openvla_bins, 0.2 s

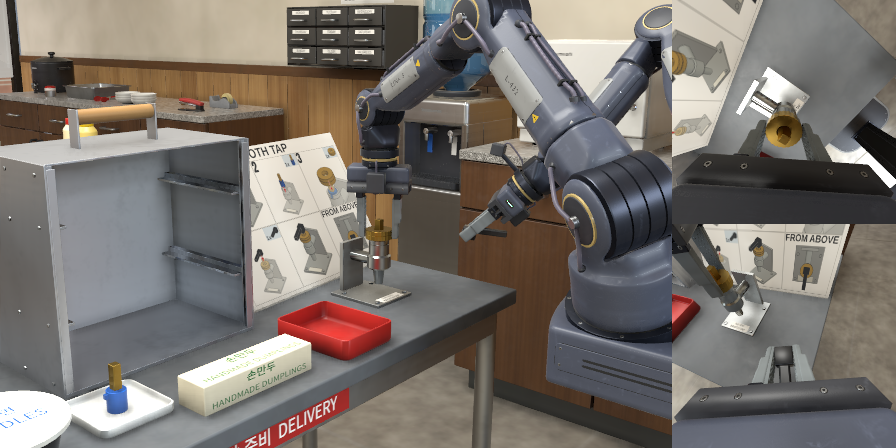R 253 16 1509, -70 61 37, 30 -23 93, 23. L 78 12 1441, 0 97 24, 98 5 -21, 50. Base. Camera 486, 0 -97 -24

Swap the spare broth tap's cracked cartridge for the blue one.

128 128 128 128 128 128 0 128 128 128 128 124 127 92 128 128 128
